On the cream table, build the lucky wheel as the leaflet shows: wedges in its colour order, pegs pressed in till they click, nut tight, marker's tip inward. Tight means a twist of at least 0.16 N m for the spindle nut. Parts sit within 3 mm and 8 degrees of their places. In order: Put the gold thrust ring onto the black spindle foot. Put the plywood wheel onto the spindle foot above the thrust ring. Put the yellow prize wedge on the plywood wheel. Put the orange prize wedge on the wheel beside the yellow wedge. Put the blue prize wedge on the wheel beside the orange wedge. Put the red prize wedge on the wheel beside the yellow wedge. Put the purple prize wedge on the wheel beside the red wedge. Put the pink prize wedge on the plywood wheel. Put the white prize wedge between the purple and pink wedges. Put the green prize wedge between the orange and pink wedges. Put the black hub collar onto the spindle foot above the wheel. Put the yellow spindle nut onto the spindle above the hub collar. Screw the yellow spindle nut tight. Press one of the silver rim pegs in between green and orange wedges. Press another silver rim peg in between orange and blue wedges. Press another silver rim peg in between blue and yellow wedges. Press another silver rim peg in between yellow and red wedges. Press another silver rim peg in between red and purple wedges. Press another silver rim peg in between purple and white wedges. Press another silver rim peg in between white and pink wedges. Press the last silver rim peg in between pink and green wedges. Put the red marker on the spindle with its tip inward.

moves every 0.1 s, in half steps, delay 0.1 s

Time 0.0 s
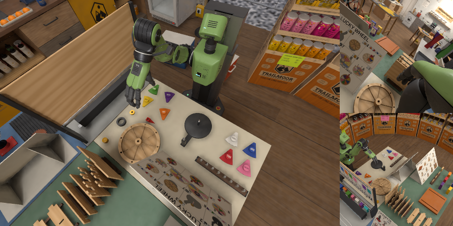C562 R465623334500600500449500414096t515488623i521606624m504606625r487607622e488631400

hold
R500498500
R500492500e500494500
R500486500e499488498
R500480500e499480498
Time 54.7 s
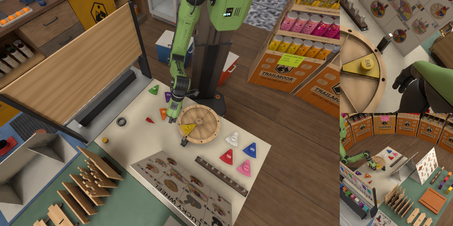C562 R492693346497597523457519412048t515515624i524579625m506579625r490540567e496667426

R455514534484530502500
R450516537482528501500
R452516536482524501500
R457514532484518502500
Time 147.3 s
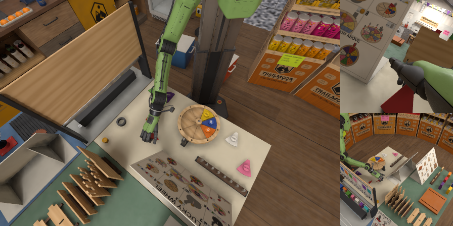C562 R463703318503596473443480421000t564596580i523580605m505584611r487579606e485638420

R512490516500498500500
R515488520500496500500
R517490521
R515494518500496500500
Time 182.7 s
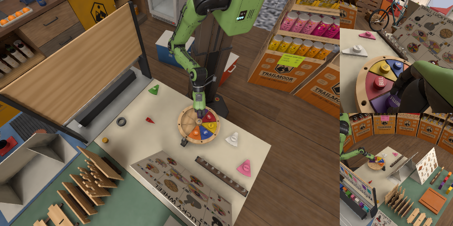C562 R530697351511599495490496401022t515525624i524562625m506563625r490543556e497658446

hold
hold
hold
R497500501503498503500t501509498i499497499m500496499
R492500504504494508500t500502500i500499500m500499500
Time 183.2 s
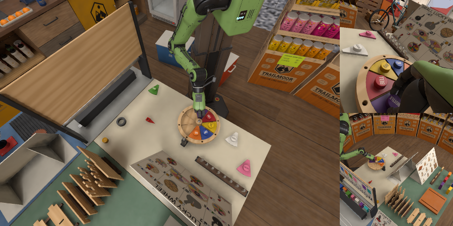C562 R530698351511599495490496401022t514525624i524562625m506562625r490543556e497658446

R488500504506490513500t500499500i500501500m500501500
R483500506507488515500
R473498503504496512500
R463498501502506505500
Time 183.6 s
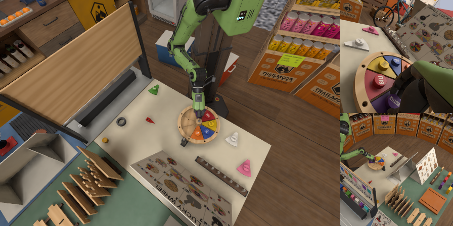C562 R528698352503600499497499400025t514523624i524564625m506564625r490543556e496658445

R467500498501510503500t500501500m500499500
R477500498500508500500i500498500
R488500498
R496500499500502500500i499497499
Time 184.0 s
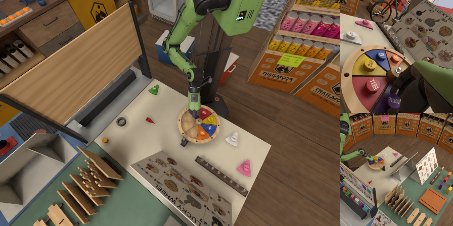C562 R521698352500600500492500400025t514524624i524564625m506564626r490543556e489655443

hold
Ri499497499m500499499
Rt500496499i500502499m500504499
R499498502t501487500i500514500m500517500r500498504
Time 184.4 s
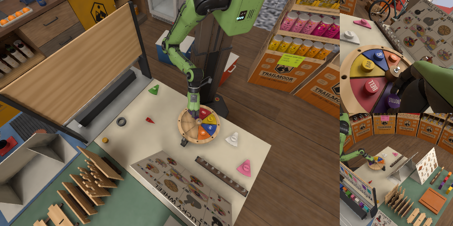C562 R521698352500600500491500400025t514523624i524564625m506564625r490543556e488655443

R499494502t501487500i500517500m500516500r500497506
R500480500t501495500i499512500m500510500r500498508
R506466496499502502500t500501500i500504500m500502500
R523458472497500501500i500499500r500500504
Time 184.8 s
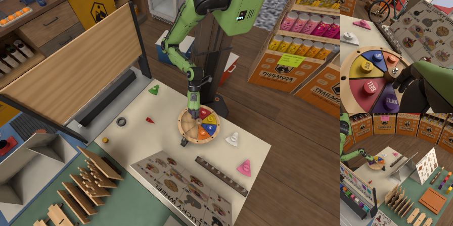C562 R521695352500600500491500400052t515513624i524580625m506579625r490540563e488655442

R543458448496498499500
R556478429498492499500
R564500419500486500500
R568510415501482498500
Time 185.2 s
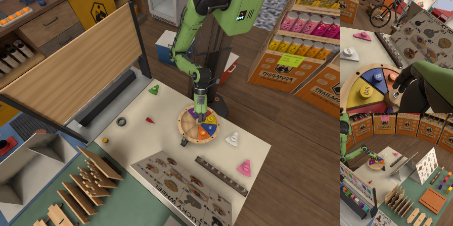C562 R530688340500600498495498400049t515514624i524579625m506579625r490540566e499662432

R568512416501482498500
R568514416501482498500
R568514416498480499500
R569512417498480499500
